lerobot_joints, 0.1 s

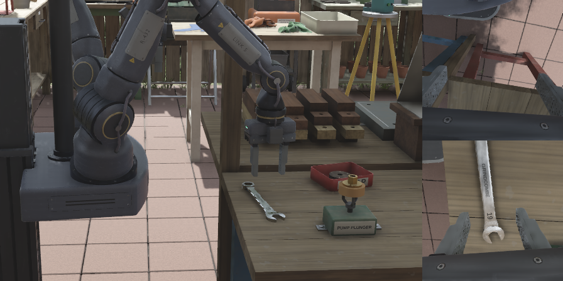R joints -25 30 -35 107 -5 46 84, 439 -250 91, 0 0 -100, 100 5 0, 56. L joints -39 -19 -6 124 -19 86 36, 227 192 264, 0 0 -100, 0 100 0, 110. Torso joints 539. Base. Camera -8 -1729 629, 19 94 -29, 98 -20 2
{"right_j1.pos": -24.7, "right_j2.pos": 29.6, "right_j3.pos": -35.3, "right_j4.pos": 106.6, "right_j5.pos": -4.8, "right_j6.pos": 46.0, "right_j7.pos": 84.0, "right_grip.pos": 51, "left_j1.pos": -38.6, "left_j2.pos": -18.8, "left_j3.pos": -6.1, "left_j4.pos": 123.8, "left_j5.pos": -18.7, "left_j6.pos": 86.5, "left_j7.pos": 36.1, "left_grip.pos": 100, "t1.pos": 539.2, "forward.pos": 0.0, "left.pos": 0.0, "turn_left.pos": 0.0}

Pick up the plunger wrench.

{"right_j1.pos": -25.8, "right_j2.pos": 29.4, "right_j3.pos": -35.2, "right_j4.pos": 108.4, "right_j5.pos": -5.2, "right_j6.pos": 44.7, "right_j7.pos": 84.7, "right_grip.pos": 51, "left_j1.pos": -38.6, "left_j2.pos": -18.8, "left_j3.pos": -6.1, "left_j4.pos": 123.8, "left_j5.pos": -18.7, "left_j6.pos": 86.4, "left_j7.pos": 36.2, "left_grip.pos": 100, "t1.pos": 539.2, "forward.pos": -0.1, "left.pos": 0.0, "turn_left.pos": 0.0}
